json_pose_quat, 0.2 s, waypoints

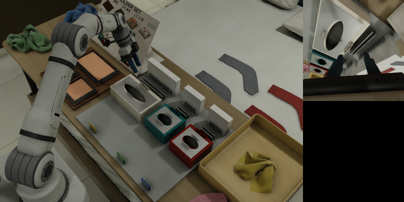R 663 247 159, 11 -44 -89, 79 59 -19, 48. Camera 32 -579 1145, 43 49 -76, 76 -66 0
{"arm": {"position": [0.663, 0.247, 0.159], "rotation": [0.148, 0.418, 0.878, -0.179], "gripper": 0.048}}

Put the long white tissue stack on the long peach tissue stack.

{"arm": {"position": [0.708, 0.226, 0.167], "rotation": [0.093, 0.543, 0.827, -0.114]}}
